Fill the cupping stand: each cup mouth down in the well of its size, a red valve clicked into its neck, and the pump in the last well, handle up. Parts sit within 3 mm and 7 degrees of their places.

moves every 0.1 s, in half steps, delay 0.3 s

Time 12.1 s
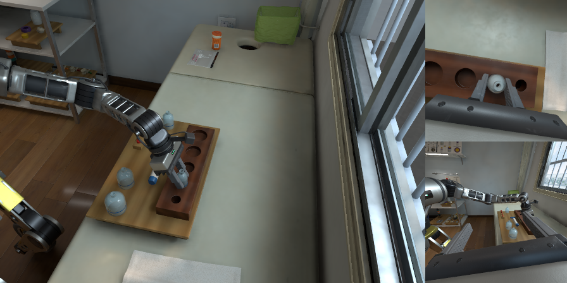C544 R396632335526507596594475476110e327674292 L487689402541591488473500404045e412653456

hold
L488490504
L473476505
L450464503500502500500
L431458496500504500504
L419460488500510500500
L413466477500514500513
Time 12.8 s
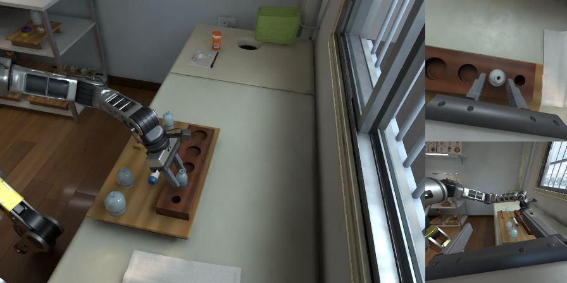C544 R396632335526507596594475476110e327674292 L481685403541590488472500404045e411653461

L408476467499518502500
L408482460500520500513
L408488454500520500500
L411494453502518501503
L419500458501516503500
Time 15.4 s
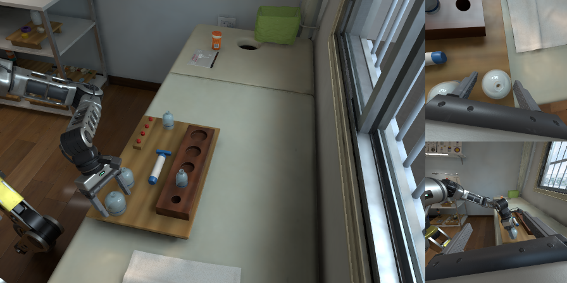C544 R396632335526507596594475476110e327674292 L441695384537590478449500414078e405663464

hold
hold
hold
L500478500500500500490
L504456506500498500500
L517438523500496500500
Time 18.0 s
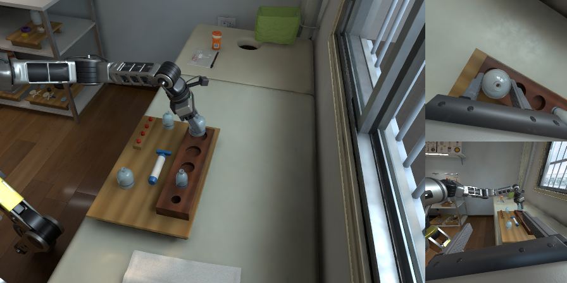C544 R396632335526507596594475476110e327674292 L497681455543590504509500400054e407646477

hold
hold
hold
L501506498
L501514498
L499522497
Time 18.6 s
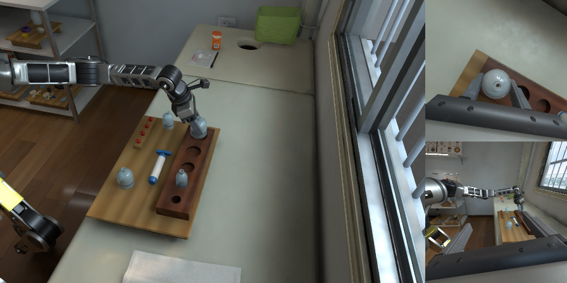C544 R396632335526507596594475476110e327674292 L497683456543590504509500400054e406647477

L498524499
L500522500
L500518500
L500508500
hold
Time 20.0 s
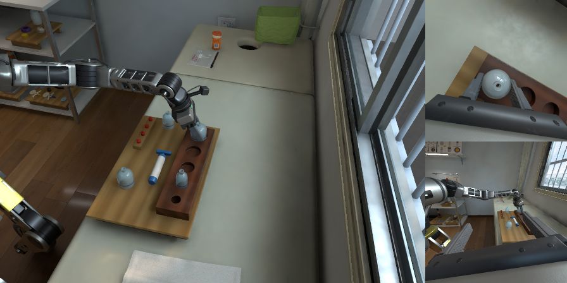C544 R396632335526507596594475476110e327674292 L497689456544590504509500400054e406649477

hold
hold
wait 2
L487490500
L473476499
L453460502500498500500
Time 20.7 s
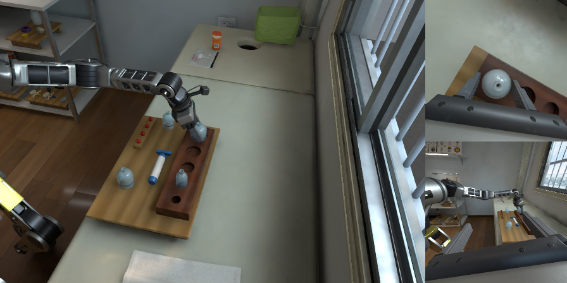C544 R396632335526507596594475476110e327674292 L497689456543590503509500400066e406649477

L438452507500496500500
L428452523500492500500
L423458536500488500500
L425470554500484500500
L429484566500482500500
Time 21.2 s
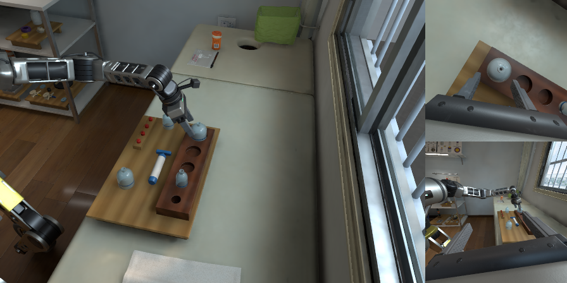C544 R396632335526507596594475476110e327674292 L486680457544590505511500401066e398646489

L441498564500484500500
L453508553499490502500
L470514536499494502500
L484516520
L493516508
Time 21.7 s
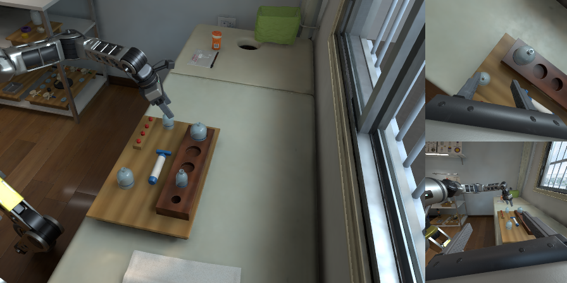C544 R396632335526507596594475476110e327674292 L468675471543589511524500403066e383633505

L497512503
hold
hold
hold
L506520502
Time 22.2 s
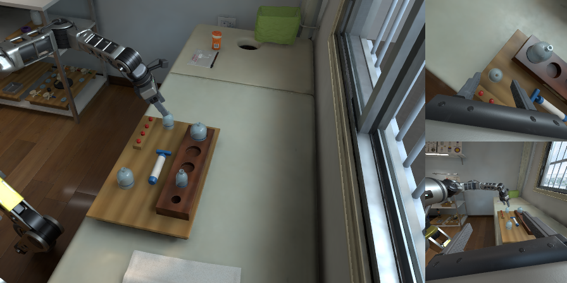C544 R396632335526507596594475476110e327674292 L465679475543590511526500403066e380629507

L511542504
L516560504
L516560504
L512550502
L506536502
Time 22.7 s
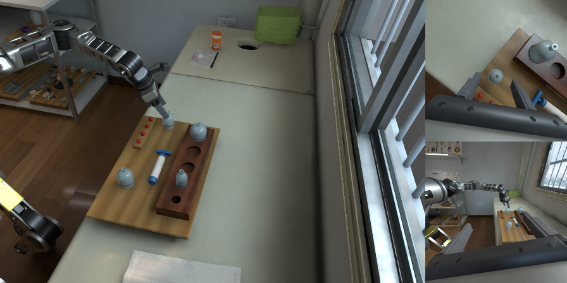C544 R396632335526507596594475476110e327674292 L467685476542590511526500403066e382632506

L502518501
hold
hold
L500500500500498500466
hold
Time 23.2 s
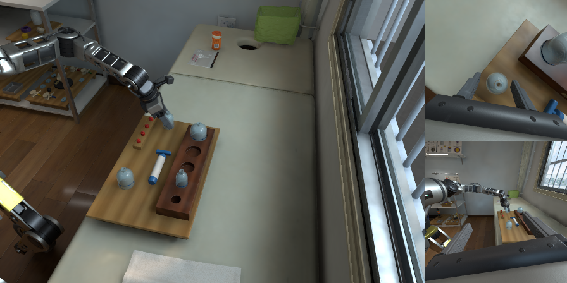C544 R396632335526507596594475476110e327674292 L469695476543590511526500403066e383636505

L500498500500500500500
hold
hold
L500500500
hold
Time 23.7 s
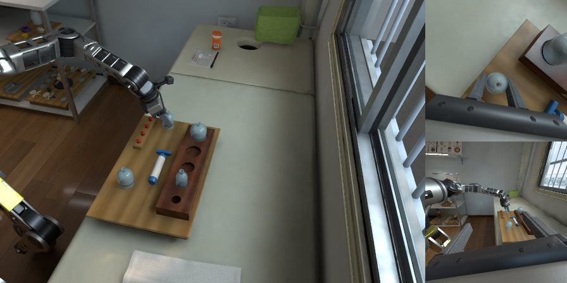C544 R396632335526507596594475476110e327674292 L469695476542590512526500404041e383636505

hold
L501480498
L504458489
L514446460500506500500
L525448430500514500500
L534458410500520500500
L539470399500522500500
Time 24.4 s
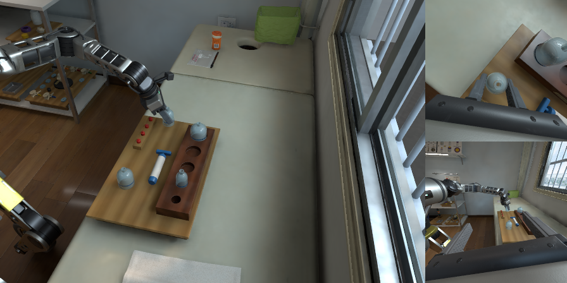C544 R396632335526507596594475476110e327674292 L470687472543590511525500403041e384637503

L539482393500526500500
L539488391500528500500
L539492391500526500500
L539496391501524498500
L535500398501522498500
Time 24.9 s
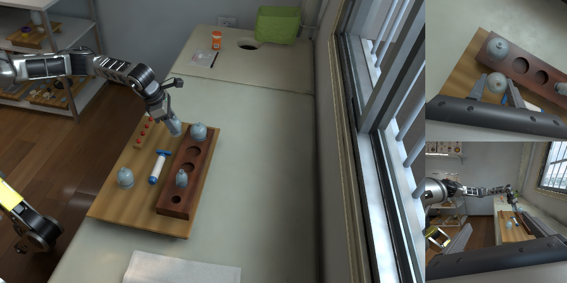C544 R396632335526507596594475476110e327674292 L480680446543590501503500400041e399648487

L533504410498520499500
L524510434498512499500
L515514459501506498500
L507514479
L503510492
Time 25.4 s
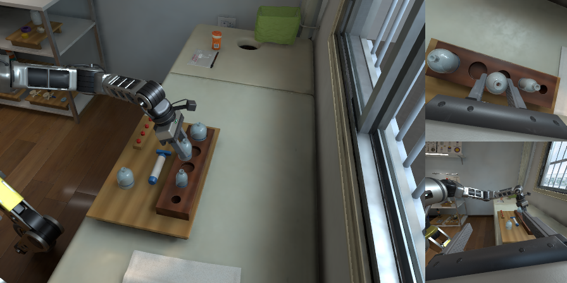C544 R396632335526507596594475476110e327674292 L489680421543590493485500401041e410650467

L500506500
hold
L500500500
hold
L500502500
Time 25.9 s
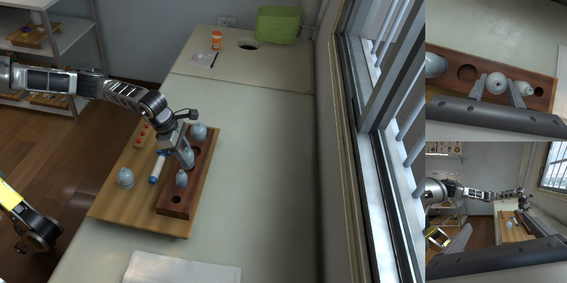C544 R396632335526507596594475476110e327674292 L490683419544590493484500401041e410651465

L500508500
L500516500
L500522500
L500524500
L500522500
L500516500
hold
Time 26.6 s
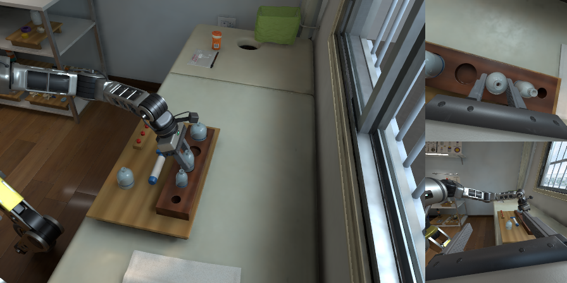C544 R396632335526507596594475476110e327674292 L490687419544590493484500401041e410652465

L500502500
hold
hold
L500500500500500500511
hold
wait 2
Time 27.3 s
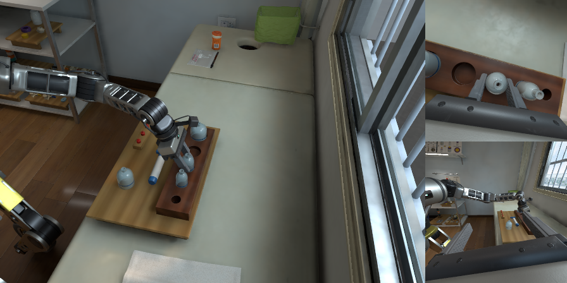C544 R396632335526507596594475476110e327674292 L490689419544590493484500401041e409653465

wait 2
L484488503
L464472504
L440458502499502502500
L419454494499506502506
L403458486499510502500
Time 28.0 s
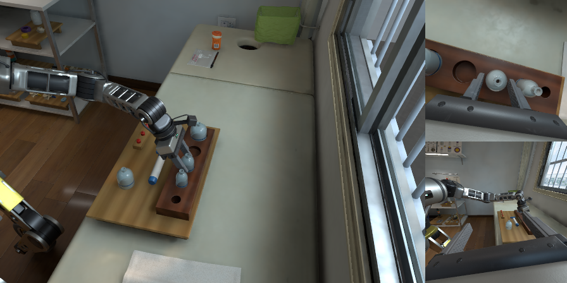C544 R396632335526507596594475476110e327674292 L486686419544590493484500401052e408653468

L395466479499512502515
L392478474501514503500
L394486470501514503504
L399496468501514504500
L409502469501512504500
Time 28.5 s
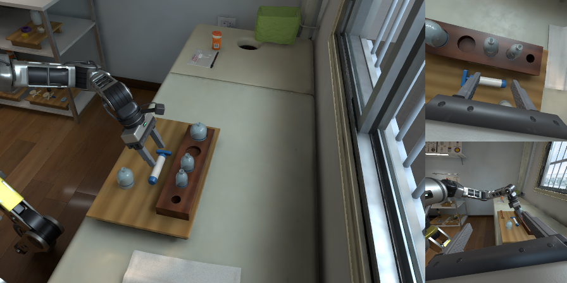C544 R396632335526507596594475476110e327674292 L461676415543590489476500403067e403651479

L433510478
L459516485499504502500
L481516493
L494512498
L500506500
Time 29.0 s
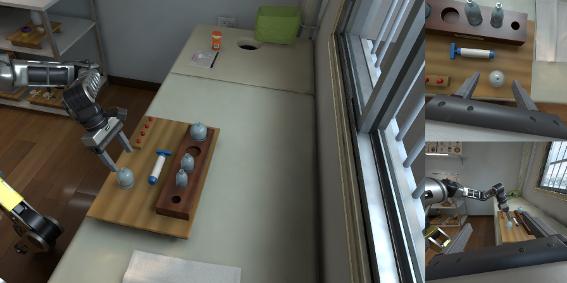C544 R396632335526507596594475476110e327674292 L441677408540591486468500405071e401653481

hold
hold
L505520498
L512542496
L515558495
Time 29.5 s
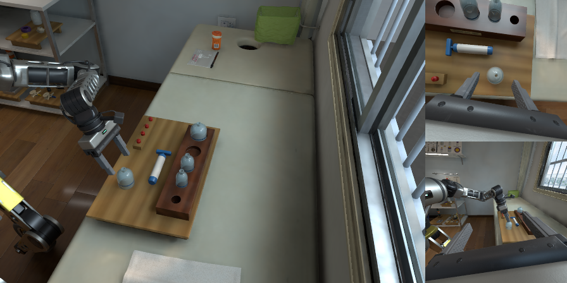C544 R396632335526507596594475476110e327674292 L440679408540591486467500406071e401653482

L512560496
L510550497
L507536498
L503518497
hold
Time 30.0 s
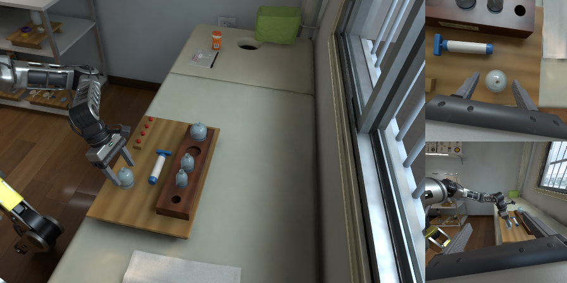C544 R396632335526507596594475476110e327674292 L443692407539591486467500406071e399657482

L500500500
L500500500500500500469
hold
hold
hold
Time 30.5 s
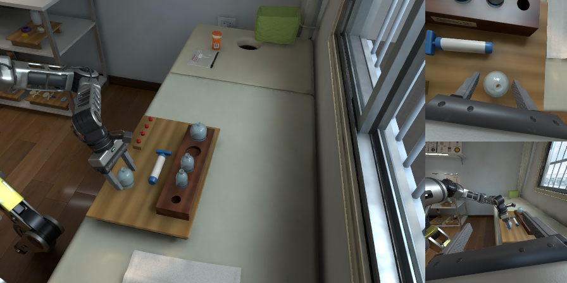C544 R396632335526507596594475476110e327674292 L444695407540591486467500406053e398658482

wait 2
L507484505
L517466511500498500500
L539454522500494500500
L560452534500490500500
L575452544500488500500
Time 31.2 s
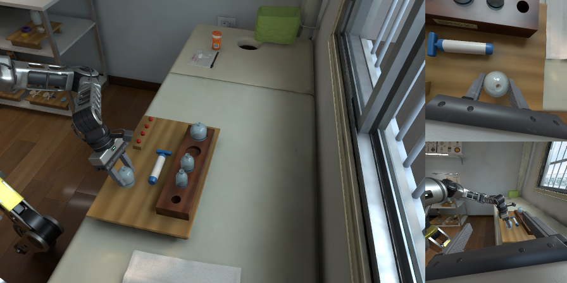C544 R396632335526507596594475476110e327674292 L445691408540591486468500405048e399657482

L582450549501486498500
L584452550501484498500
L584454550501484498500
L584460550500484500500
L586466550500484500500
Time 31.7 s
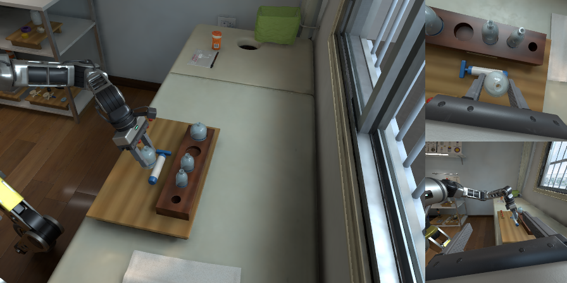C544 R396632335526507596594475476110e327674292 L465678419541591491479500402048e403651480

L588480551501486498500
L584500550501488498500
L565528538501488498500
L544550526501490498500
L523550513
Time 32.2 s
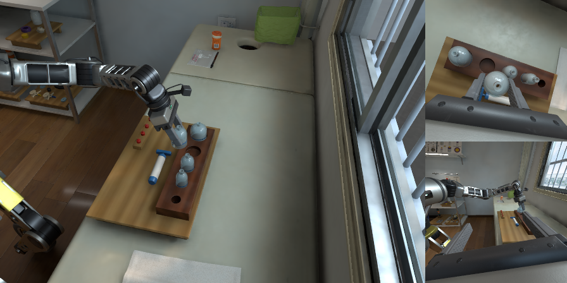C544 R396632335526507596594475476110e327674292 L487672433541591496492499400048e408646473

L509538505
L502524501
L500514500
L500506500
hold
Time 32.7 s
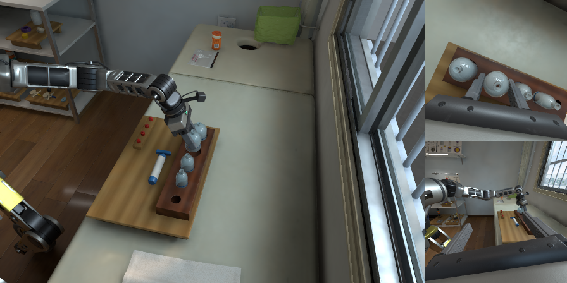C544 R396632335526507596594475476110e327674292 L494682436542591498496500400048e409648471

hold
L498508499
L498516499
L500522500
L500524500
L501522498
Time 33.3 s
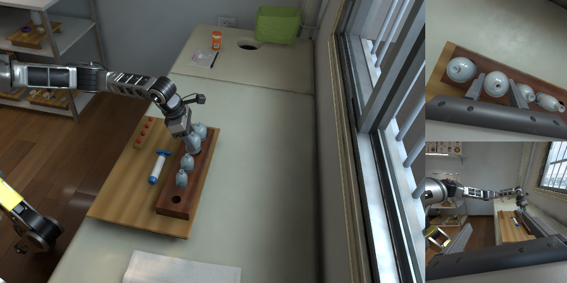C544 R396632335526507596594475476110e327674292 L493684436542591498496500400048e408649471

L501518498
hold
hold
hold
L500502500500500500511
